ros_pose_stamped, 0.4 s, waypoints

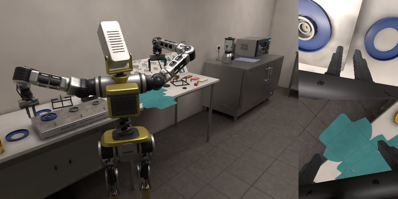R 389 -308 321, 0 0 -100, 0 100 0, 110. L 243 599 106, 1 0 -100, -50 87 -1, 22. Base. Camera -1137 57 702, 91 -17 -37, -20 -98 -3
right_pose: {position: {x: 0.3885, y: -0.3082, z: 0.3206}, orientation: {x: -0.001, y: -1.000, z: -0.001, w: 0.000}}
right_gripper: {position: 0.1100}
left_pose: {position: {x: 0.2426, y: 0.5989, z: 0.1057}, orientation: {x: -0.258, y: 0.966, z: -0.003, w: 0.004}}
left_gripper: {position: 0.0216}
base: {forward: 0.0000, left: 0.0000, turn_left: 0.000}

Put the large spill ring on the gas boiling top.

right_pose: {position: {x: 0.3883, y: -0.3084, z: 0.3206}, orientation: {x: -0.001, y: -1.000, z: 0.000, w: 0.000}}
left_pose: {position: {x: 0.1687, y: 0.7385, z: 0.0868}, orientation: {x: -0.104, y: 0.995, z: -0.002, w: 0.000}}
